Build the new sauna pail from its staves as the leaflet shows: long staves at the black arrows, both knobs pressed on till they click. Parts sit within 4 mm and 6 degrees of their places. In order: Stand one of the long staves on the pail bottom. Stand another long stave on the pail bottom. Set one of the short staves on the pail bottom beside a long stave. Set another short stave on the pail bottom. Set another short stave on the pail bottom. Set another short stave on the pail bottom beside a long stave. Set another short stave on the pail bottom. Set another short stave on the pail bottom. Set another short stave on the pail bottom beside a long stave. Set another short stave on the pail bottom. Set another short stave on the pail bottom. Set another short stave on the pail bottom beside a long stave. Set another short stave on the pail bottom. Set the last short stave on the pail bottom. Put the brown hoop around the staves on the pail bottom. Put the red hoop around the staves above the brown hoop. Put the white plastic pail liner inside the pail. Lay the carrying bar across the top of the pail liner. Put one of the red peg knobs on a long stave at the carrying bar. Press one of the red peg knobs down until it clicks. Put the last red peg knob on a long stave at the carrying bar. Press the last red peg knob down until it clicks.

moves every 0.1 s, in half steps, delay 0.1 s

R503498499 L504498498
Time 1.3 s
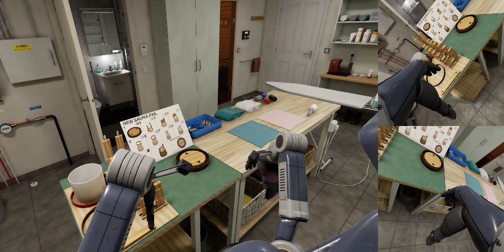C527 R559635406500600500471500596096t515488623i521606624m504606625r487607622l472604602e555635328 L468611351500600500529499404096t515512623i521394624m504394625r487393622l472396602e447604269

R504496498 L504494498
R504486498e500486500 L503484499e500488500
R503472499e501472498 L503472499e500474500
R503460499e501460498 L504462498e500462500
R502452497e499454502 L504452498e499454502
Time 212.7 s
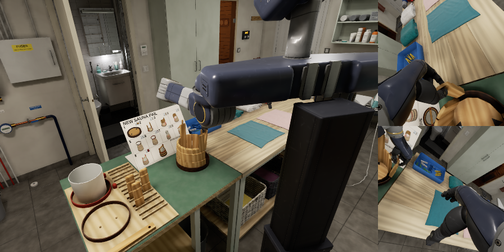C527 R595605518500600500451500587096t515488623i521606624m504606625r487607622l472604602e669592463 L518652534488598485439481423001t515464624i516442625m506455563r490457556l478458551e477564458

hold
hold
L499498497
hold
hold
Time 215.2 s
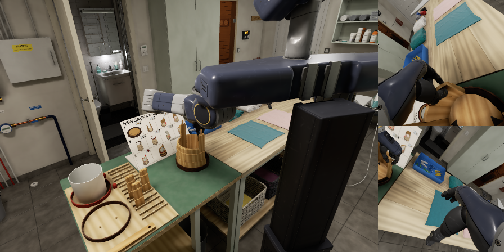C527 R595605518500600500451500587096t515488623i521606624m504606625r487607622l472604602e669592463 L511656528501600501439501421001t515464624i516441625m506455563r490457556l478458551e463571446

hold
hold
L501504498
L499510497500498500500
L499510497
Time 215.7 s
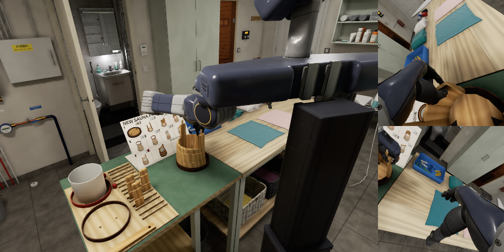C527 R595605519500600500451500587096t515488623i521606624m504606625r487607622l472604602e669592463 L511657528502600502439502421001t515464624i516441625m506455563r490457556l478458551e462572445

L499508497t501494498i501506498
L501504498t500498499i500502499
Lt500501500i500499500
Lt500502500i500498500
L499502497t500503500i500496500
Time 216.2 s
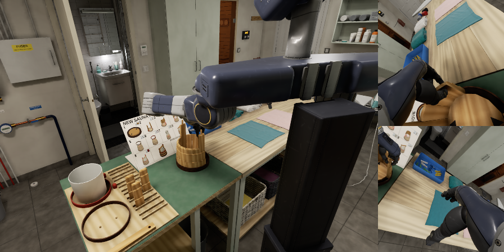C527 R595605518500600500451500587096t515488623i521606624m504606625r487607622l472604602e669592463 L511659528502600502440502420003t515465624i516440625m506455563r490457556l478458551e463574445

Lt500504500i499496500
Lt500507500i499494500m500502503r500502504l500501504
Lm500503505r500501504l500501503
Li500497500m500501507r500502507l501502506
Lm500500504r500500504l500500503
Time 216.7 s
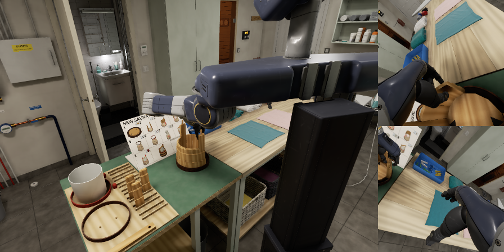C527 R595605518500600500451500587096t515488623i521606624m504606625r487607622l472604602e669592463 L511659528502600502439502420012t515472624i515434625m506458567r490458559l478460554e462574445

L501496498m500500503r500500503l500500503
L499480497m500500502r500500502l500500502
L499462494m500500502r500500502
L490446482500506500500m500500502e483466489
L478438467500516500500m500500502r500500502l501500501
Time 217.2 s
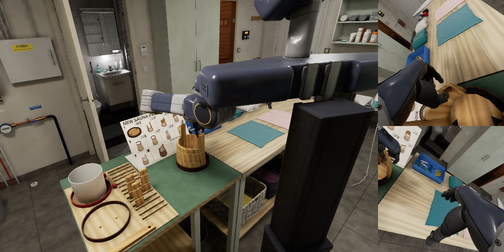C527 R595605519500600500451500587096t515488623i521606624m504606625r487607622l472604602e669592463 L511654527502600501439502421013t515473624i515433625m506458571r490459564l478460558e461571444

L464454449500526500500
L453476432498532499500m500499502r500501501
L447492426497536498500l500501501e468522442
L447498426497536498500
L448502429497536498500m500499501
